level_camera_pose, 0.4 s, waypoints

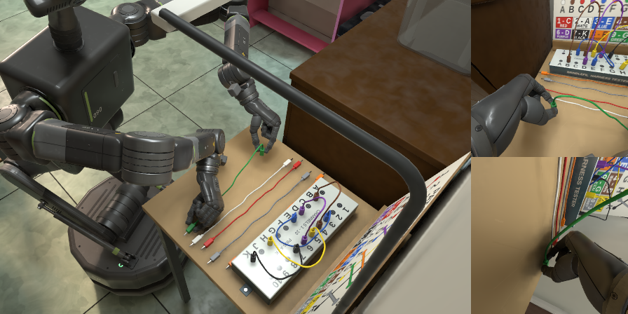R -111 888 475, -62 53 -58, 71 7 -70, 4, tips 15 34 125, 15 62 126, 6 43 75, -10 40 66, -22 39 60. L 77 824 682, -10 85 -51, -98 0 19, 1, tips 16 -35 124, 17 -57 126, 7 -45 63, -10 -43 56, -22 -42 51. Base. Camera 900, 0 79 62, 100 0 0
R472722369438553442571507430004t500500500i500500500m500500500r500500500l500500500 L519706420490585449402500519001t500500500i500500500m500500500r500500500l500500500 B500500500

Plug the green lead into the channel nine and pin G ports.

R472722369437553443571507429000t500507498i501491497m500500501 L519706420490585449402500519000t501491497i501509497m500500501
